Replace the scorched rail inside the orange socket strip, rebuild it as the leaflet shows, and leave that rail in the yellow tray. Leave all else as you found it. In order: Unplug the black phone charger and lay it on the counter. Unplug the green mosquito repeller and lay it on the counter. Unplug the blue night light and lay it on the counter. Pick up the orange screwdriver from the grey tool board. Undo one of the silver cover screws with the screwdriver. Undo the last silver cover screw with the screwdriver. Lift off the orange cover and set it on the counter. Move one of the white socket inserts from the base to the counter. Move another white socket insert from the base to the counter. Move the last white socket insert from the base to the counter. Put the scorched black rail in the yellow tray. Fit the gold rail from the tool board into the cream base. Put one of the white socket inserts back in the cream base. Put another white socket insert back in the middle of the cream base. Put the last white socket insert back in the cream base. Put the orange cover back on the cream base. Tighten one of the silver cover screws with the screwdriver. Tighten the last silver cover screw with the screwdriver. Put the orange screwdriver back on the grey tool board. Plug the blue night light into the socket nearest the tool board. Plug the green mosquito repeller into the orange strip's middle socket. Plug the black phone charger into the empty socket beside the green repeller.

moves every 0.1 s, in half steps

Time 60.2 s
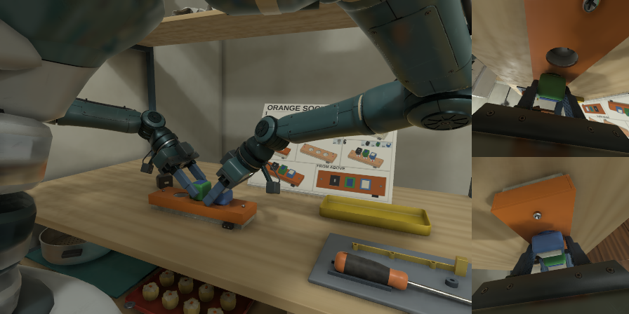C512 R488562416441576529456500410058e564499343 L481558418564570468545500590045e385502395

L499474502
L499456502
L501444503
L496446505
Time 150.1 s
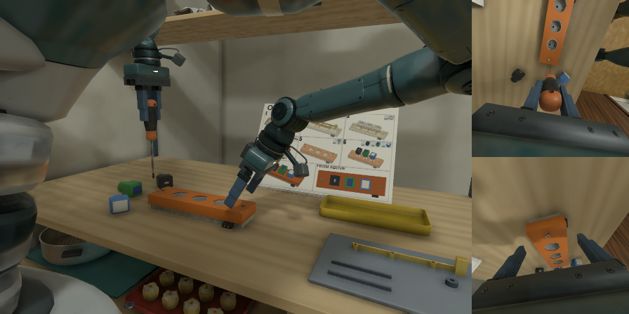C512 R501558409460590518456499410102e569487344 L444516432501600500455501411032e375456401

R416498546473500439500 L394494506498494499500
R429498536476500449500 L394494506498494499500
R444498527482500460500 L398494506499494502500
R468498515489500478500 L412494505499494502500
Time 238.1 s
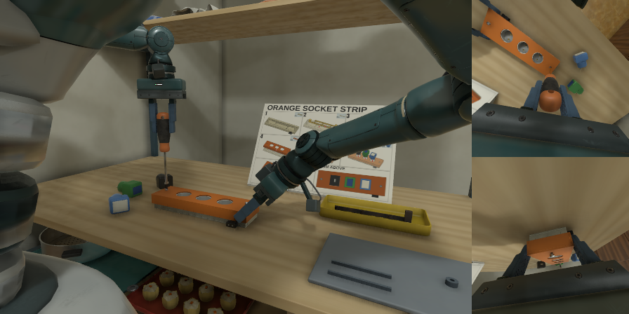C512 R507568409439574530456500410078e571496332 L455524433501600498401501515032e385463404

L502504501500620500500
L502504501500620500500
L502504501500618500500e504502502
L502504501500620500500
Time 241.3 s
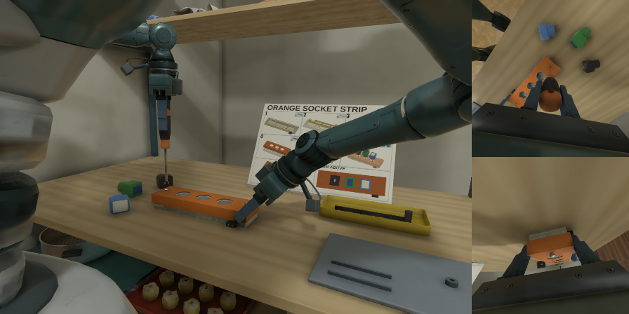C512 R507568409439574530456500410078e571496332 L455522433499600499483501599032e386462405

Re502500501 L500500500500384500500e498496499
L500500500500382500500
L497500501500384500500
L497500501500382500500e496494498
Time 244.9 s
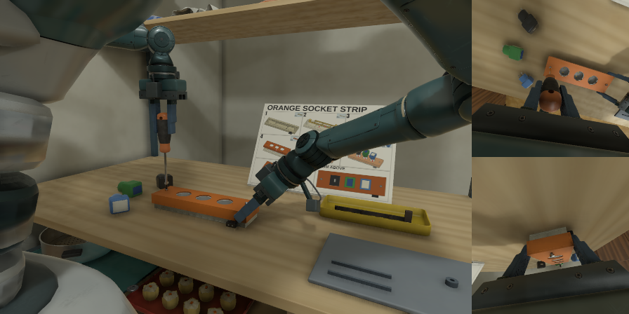C512 R507568409439574530456500410078e571496332 L455524433500600502590501456032e385463404

L500504500
hold
hold
L500494500500490500500
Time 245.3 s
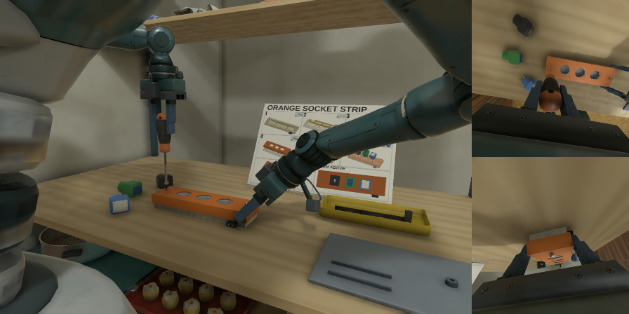C512 R507568409439574530456500410078e571496332 L455524433500600502588501452032e385463404

Re502500501 L500486500500474500500e500486500
Re500508496 L500484500500438500500e502486501
L503492499500404500500e506490500
L502498501500388500500
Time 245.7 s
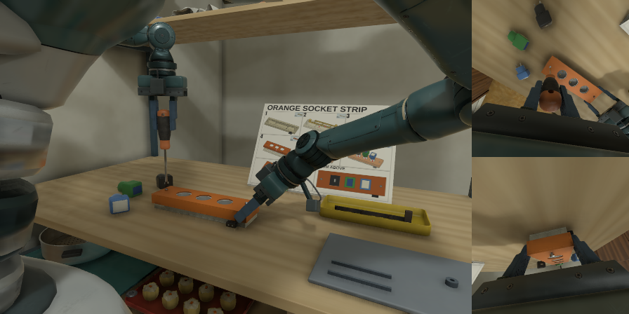C512 R507568409439574530456500410078e572497332 L455522433499600501600501502032e385461404

L501500503500384500500
L499498502501382498500
L500500500500382500500e500498500
L500500500500382500500
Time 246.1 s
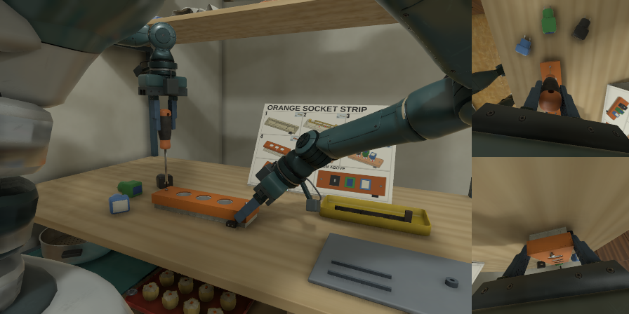C512 R507567409439574530456500410078e572497332 L455522433499600500563501578032e386462405

Re499498502 L499500502500384500500e504494500
L499502502502384501500
L499498502502382501500
L500498500500384500500e498498499
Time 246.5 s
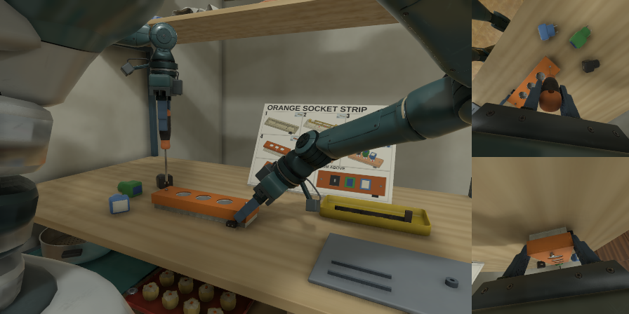C512 R507568409439574530456500410078e572497332 L455522434498600500482500598032e386461405

L498500499500384500500
L498500499500384500500e500492500
L498500499500382500500
L499498502501382498500
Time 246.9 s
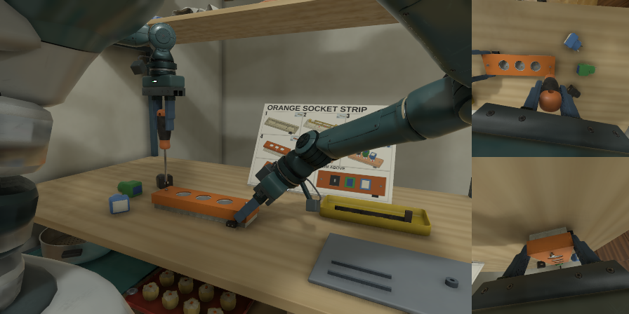C512 R507568409439574530456500410078e572497332 L455522433499600498414500551032e386460405

L500500500501384498500
L500500500500382500500e498492499
L501500498500384500500
L501498498500382500500
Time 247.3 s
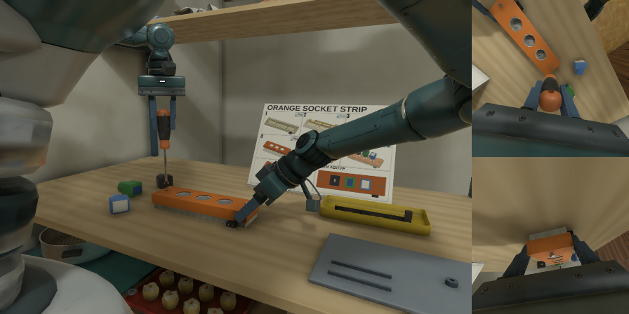C512 R507568409439574530456500410078e572497332 L455522433501600499405501468032e385460404

L499500497500384500500
L500500500500382500500e500492500
L500502500502390501500
L500508500502430501500
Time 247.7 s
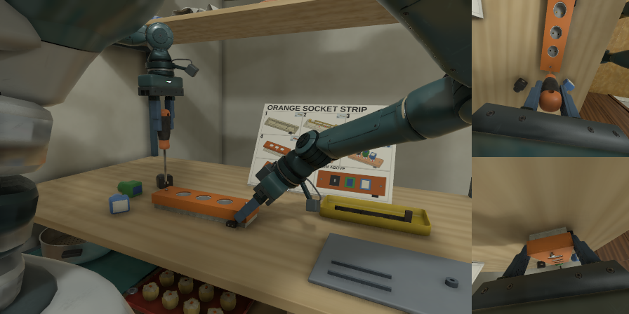C512 R507568409439574530456500410078e572497332 L455522433501600500457501410032e385459404

L500518500500482500500
L500514500500544500500
L500506500500592500500
L499504502500616500500e500506500
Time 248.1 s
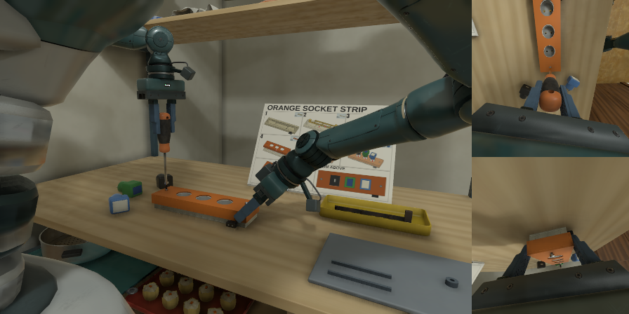C512 R507568409439574530456500410078e572497332 L455524433501600500426501433032e385461404

L499504502498622499500
L501504503500622500500e506498500
L502504501500620500500
L502504501500622500500
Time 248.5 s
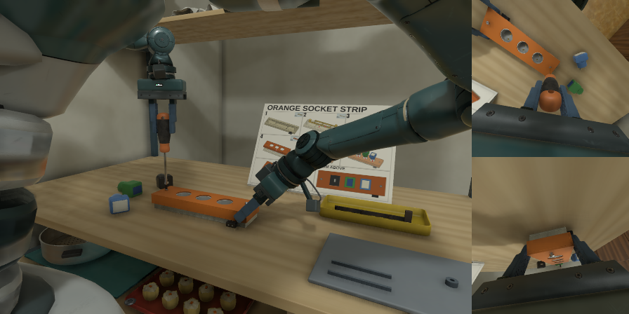C512 R507567409439574530456500410078e572498332 L455524433500600498401500515032e386461404

L502504501500620500500
L502504501500620500500e502502501
L502504501500620500500
L501504503500622500500
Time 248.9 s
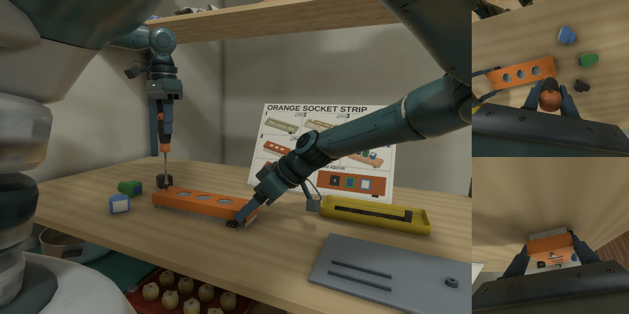C512 R507568409439574530456500410078e571496332 L455524433499600499448500586032e386462405

L500504500500620500500e498502499
L500504500500620500500
L502504501500618500500
Re502500501 L502504501498620499500e500500500
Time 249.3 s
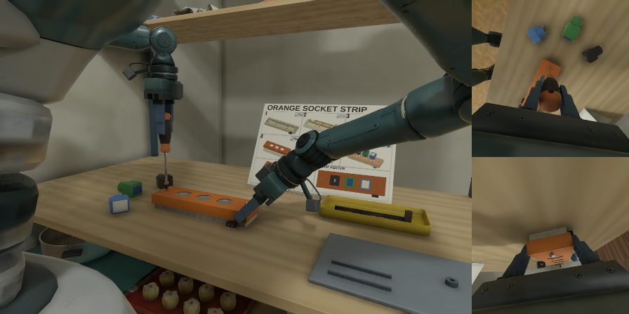C512 R507568409439574530456500410078e571496332 L455524433498600500532501595032e387462405

L500504500498620499500
L501504498500620500500
L501504498501620498500e492502499
L500504500498620499500
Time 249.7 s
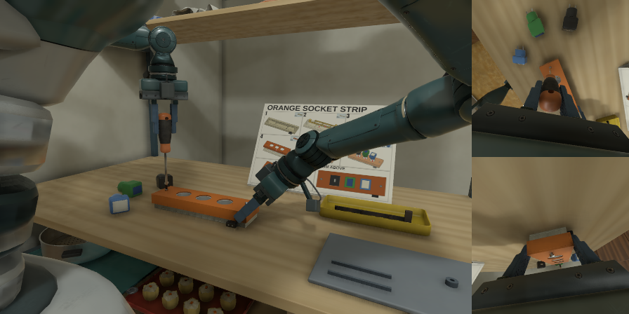C512 R507567409439574530456500410078e572496332 L455524433499600502593501536032e386462405

L500504500498620499500
L501504498498620499500e493502497
L499504497498612499500
L501504498498572499500
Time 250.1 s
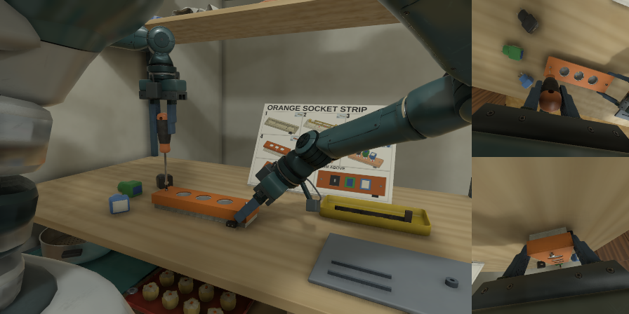C512 R507568409439574530456500410078e572496332 L455524433500600502590501456032e385462404

L500504500
L500504500500504500500
hold
hold
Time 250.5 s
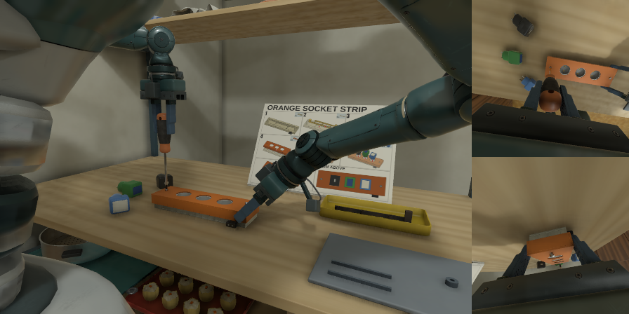C512 R507568409439574530456500410078e572496332 L455524433500600502587501451032e385463404

L500494500498490499500
L500486500500474500500
L500484500500438500500e500488500
Re499506497 L502492501500404500500e504490500
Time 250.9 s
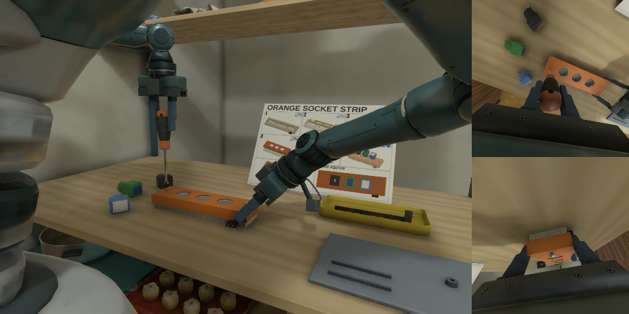C512 R507567409439574530456500410078e571496332 L455522433500600501598500481032e385462404

L502498501500386500500e506492500
L500500500500382500500
L499498502500384500500
L499500502500384500500e502500501
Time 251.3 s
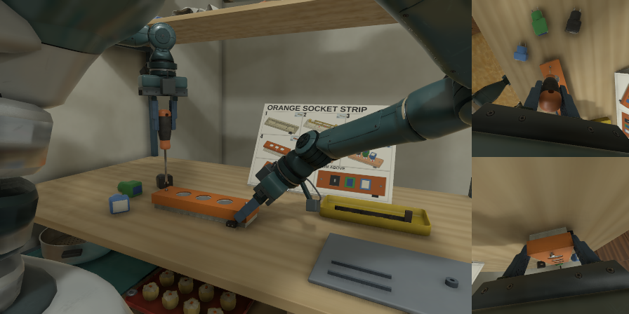C512 R507568409439574530456500410078e572497332 L455522433499600500578501562032e386461405

L502500501502384501500
L500500500502382501500e504494500
L498502499500382500500
L499498502500384500500
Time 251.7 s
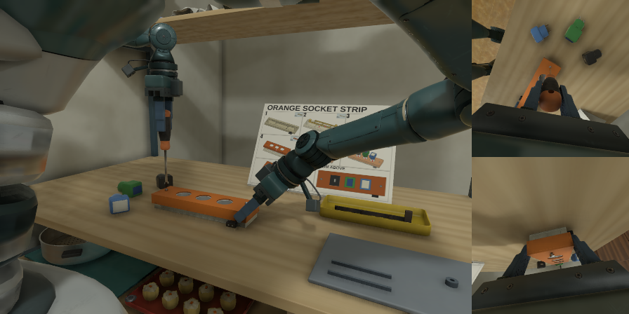C512 R507568409439574530456500410078e572498332 L455522433499600500504500600032e386461405

L499498502500382500500e502494501
L500500500500384500500
L498500499501384498500
L498500499500384500500e496494498
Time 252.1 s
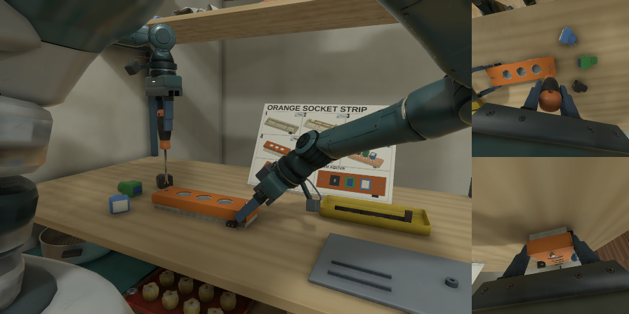C512 R507568409439574530456500410078e572497332 L455522433500600499427501568032e386460405

L498500499500382500500
L502498501500382500500
L500500500500382500500
L498500499500384500500e494496500
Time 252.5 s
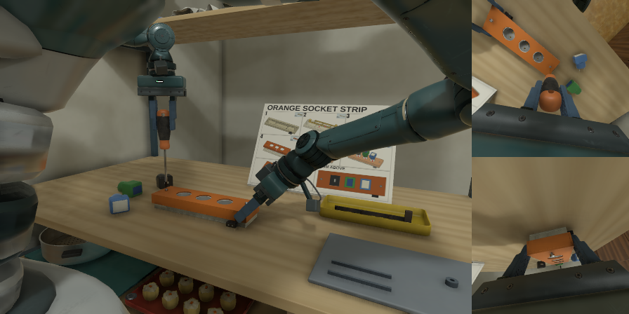C512 R507568409439574530456500410078e572497332 L455522433500600498401500489032e386460404

L499500497502384501500
L501500498502382501500e496492498
L501502498500382500500
L502498501501392498500e498492499
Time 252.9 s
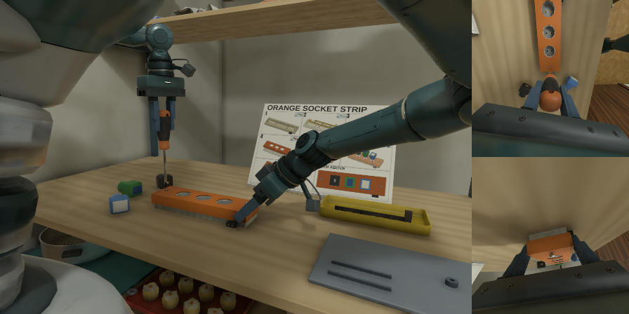C512 R506568409439574530456500410078e572497332 L455522433501600499443500418032e385459404

L500508500501432498500
L500518500500482500500
L500516500499542502500
L499506502500590500500
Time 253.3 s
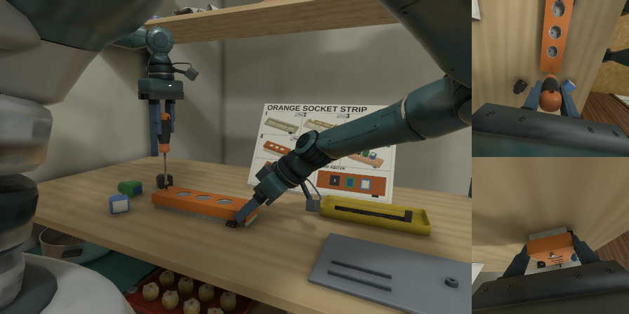C512 R507568409439574530456500410078e571497332 L455524433501600500441500419032e385459404

L499504502500612500500e500506500
L499504502500618500500
L501504503500616500500
L501504503500616500500e502504501
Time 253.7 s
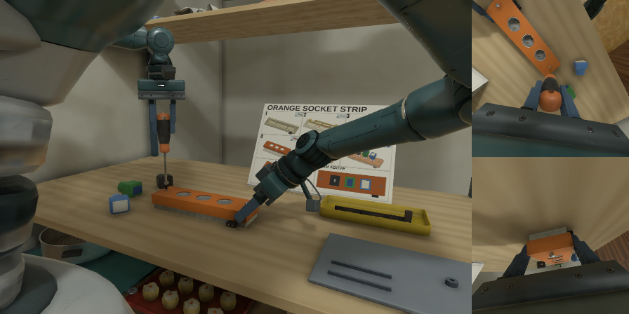C512 R507568409439574530456500410078e572497332 L455524433501600498400501490032e385461404

Re500500500 L501504503500618500500
L502504501500618500500e506498500
L502504501500616500500
L502504501500618500500
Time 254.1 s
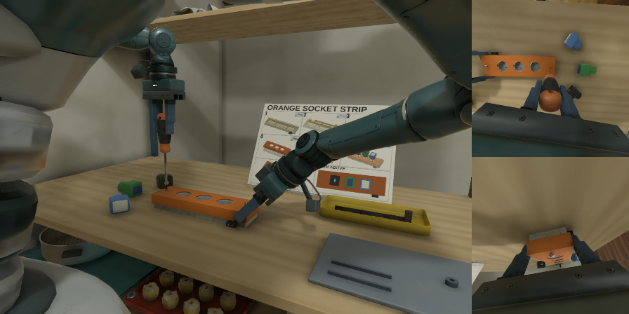C512 R507568409439574530456500410078e572497332 L455524433499600498427500569032e386461405

L502504501500618500500
L502504501501618498500e502498501
L502504501499618497500
L502504501498618499500
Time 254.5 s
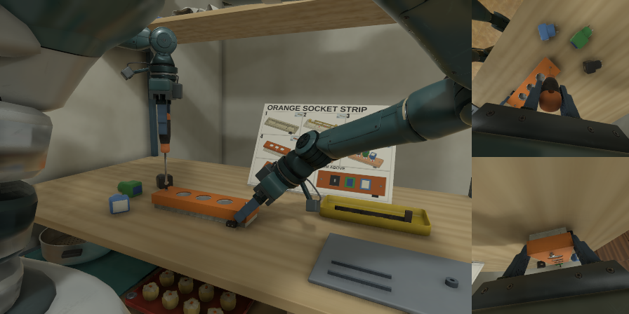C512 R507568409439574530456500410078e572497332 L455525433498600499504501600032e387461405

L503504499500618500500
L501504498501620498500e494502500
L501504498499618497500
L501504498498620499500
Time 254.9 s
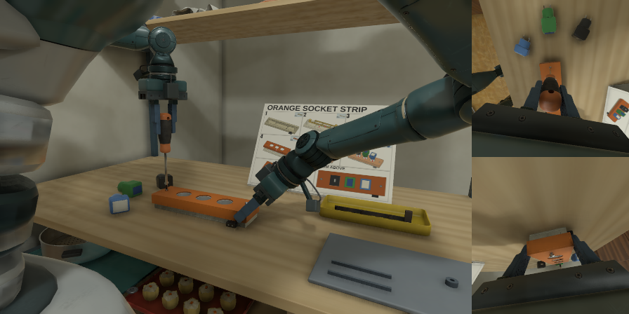C512 R507568409439574530456500410078e572497332 L455525433499600501578500563032e386462405

L501504498498618499500e500498500
L501504498498610499500
L501504498498572499500
hold
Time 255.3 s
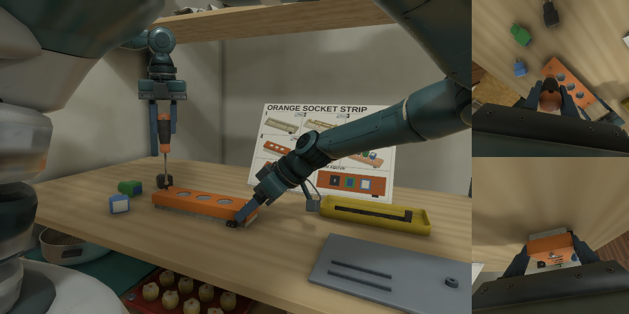C512 R507568409439574530456500410078e572497332 L455525433499600502600501506032e386461404

hold
hold
L501492498500494500500
L501480498500486500500
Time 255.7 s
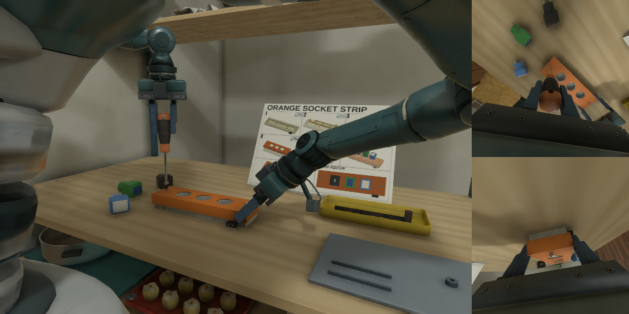C512 R506567409439573530456500410078e572497332 L455524433499600502600501509032e386461404

L504462500498488499500
L510456496498488499500
L524470488500452500500
L537486483501410498500e529486503
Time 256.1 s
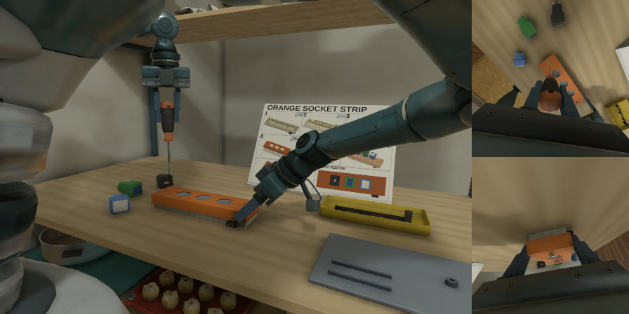C512 R507568409439574530456500410078e572497332 L459517431499600501594500535032e387458405

L548496479501388498500
L553500476501384498500
L555502473501384498500
L554500475502384496500e543492500
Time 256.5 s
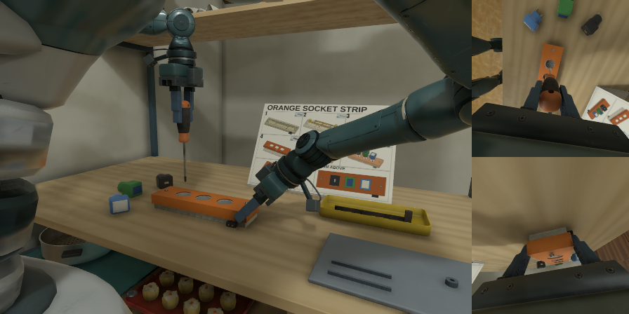C512 R507568409439574530456500410078e572497332 L470517426500600501536499593032e396458405

L554500475500384496500e546488499
L554500475499382497500
L554502475499384497500
L554500475499382497500
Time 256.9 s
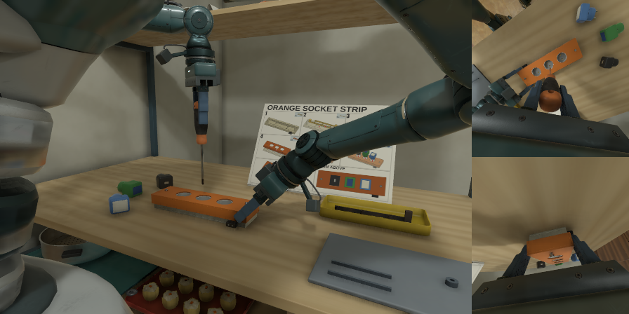C512 R507568409439574530456500410078e572497332 L481517421501600501453500588032e406456405

L555500473499382497500e551492493
L554500475498384499500e550492490
L554500475498384499500e550494488
L555502473499382497500e553496487
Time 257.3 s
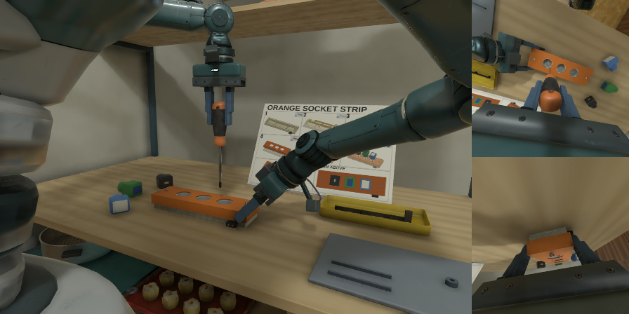C512 R507568409439574530456500410078e572497332 L493517415501600500402501522032e417455403

L554500475501382498500e547496485
L552500474498384499500e548498483
L551502476498384499500e549500481
L548506479498390499500e547498480
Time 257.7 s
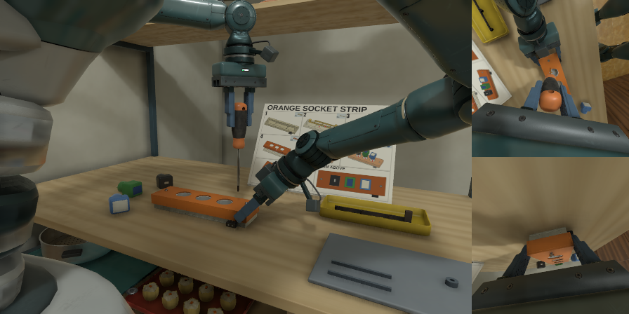C512 R507568409439574530456500410078e572497332 L504518409501600500419500441032e428455399

L535516484498424499500
L519522491501462498500
L506518496501486498500
hold
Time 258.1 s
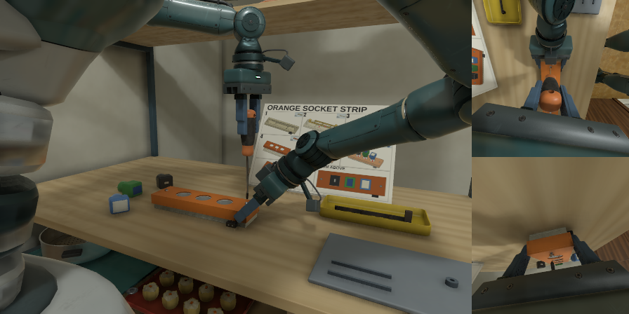C512 R507568409439574530456500410078e572497332 L508521407502600500438501422032e432456397

hold
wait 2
L500504500
L499510497
L499516497
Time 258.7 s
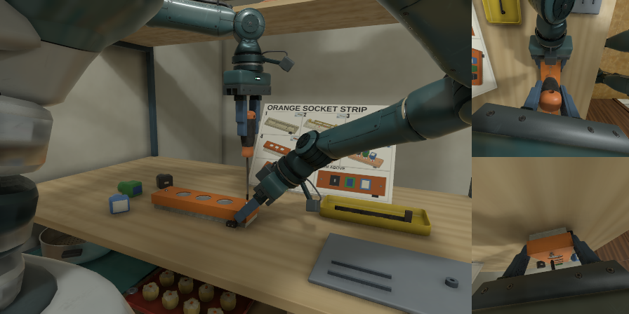C512 R507568409439574530456500410078e572497332 L507522407502600499438501422032e432457397

L500516500500506500500
L499510502499548502500
L500504500500592500500
L500504500500616500500e500508500
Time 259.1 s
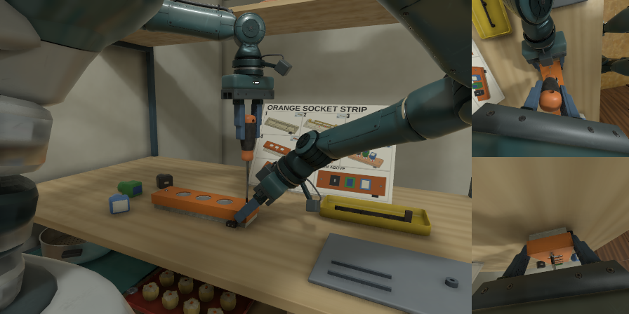C512 R507568409439574530456500410078e572497332 L507524407501600499416501446032e432459397

L499504502500620500500
L502504501500620500500
L502504501500620500500e507508499
L502504501500620500500
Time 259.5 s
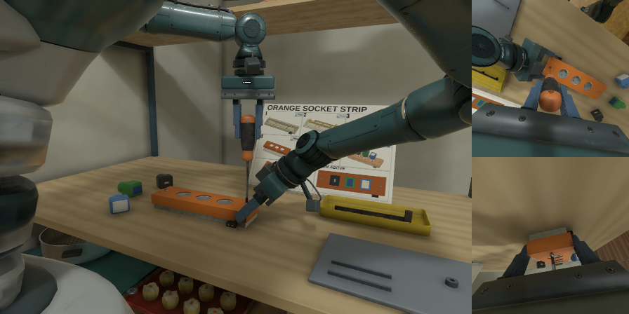C512 R507568409439574530456500410078e572497332 L507524407500600499405500530032e433460397

L502504501500612500500
L502504501498572499500e501500498
L502504501498530499500
hold
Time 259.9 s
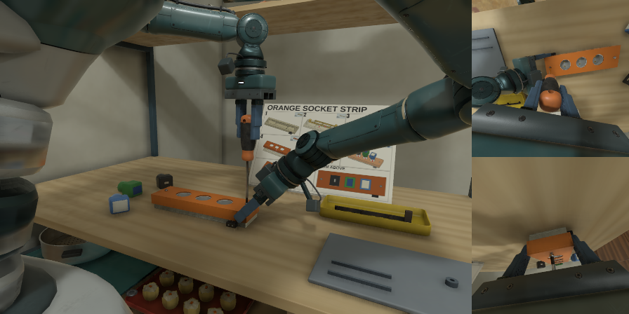C512 R507568409439574530456500410078e572497332 L507524407499600498433500574032e434460397

hold
L500504500500548500500
L502504501500596500500
L502504501500620500500
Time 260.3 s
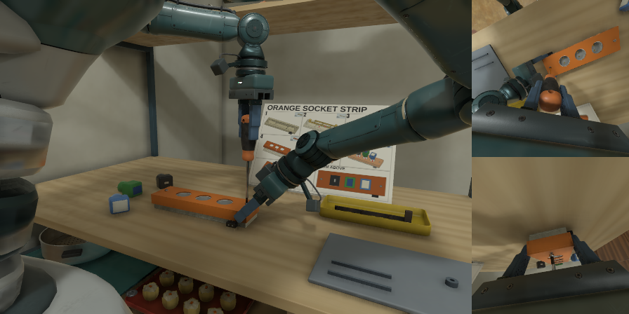C512 R507568409439574530456500410078e572497332 L508524407498600499462500593032e434461397

L502504501498620499500e500504500
L502504501498622499500
L502504501500620500500
L503504499500622500500e500502500
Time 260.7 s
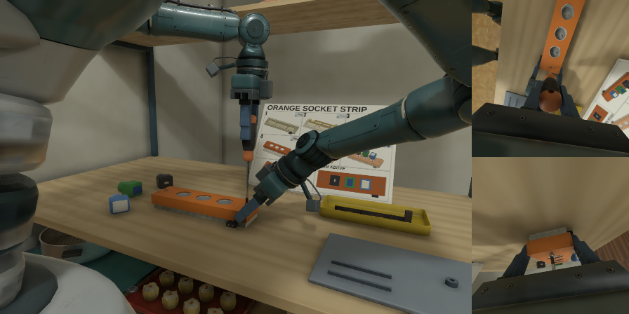C512 R507568409439574530456500410078e571497332 L508524407498600501547500588032e434462396

L501504498498620499500
L501504498498618499500
L501504498498620499500e495502502
L500504500498620499500
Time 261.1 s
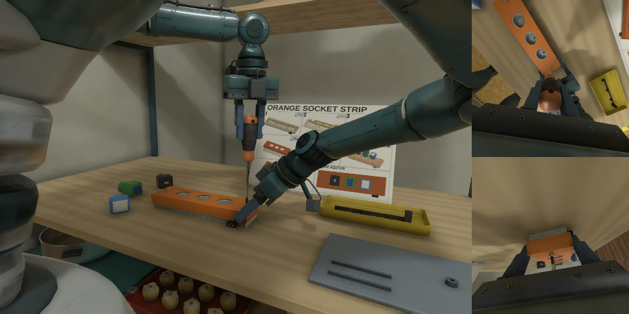C512 R507568409439574530456500410078e572497332 L508524407499600502598501520032e434462397

L500504500498620499500
L500504500498620499500e495504502
L501504498498612499500
L499504497498572499500
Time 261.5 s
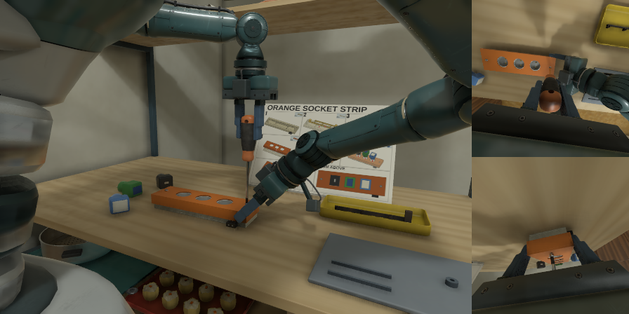C512 R507568409439574530456500410078e572497332 L508524407500600502580501439032e433463397

L500504500498528499500
L500504500
hold
L501502498500498500500
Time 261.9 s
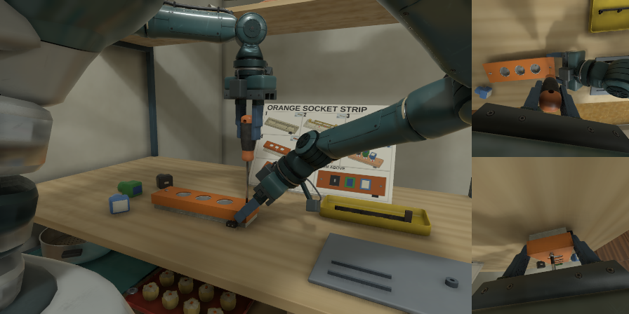C512 R507568409439574530456500410078e572497332 L508524407501600501571500430032e433463397

L501494498500490500500
L501486498500474500500
L500484500500438500500e501486498
L499492502500404500500e501490498
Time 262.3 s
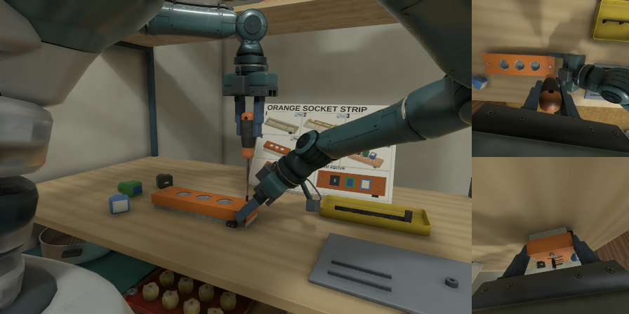C512 R507568409439574530456500410078e572497332 L508522407500600501585500448032e433462397

L501498503500386500500e503494497
L502500501500384500500
L500500500502384501500
L499500502502384501500e503494497
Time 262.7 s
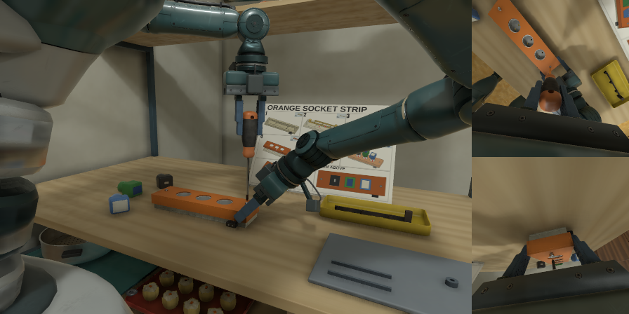C512 R507568409439574530456500410078e572497332 L508522407499600501596501529032e434461397

L499500502501382498500
L499498502501384498500
L499500502500384500500e503498499
L500500500500384500500
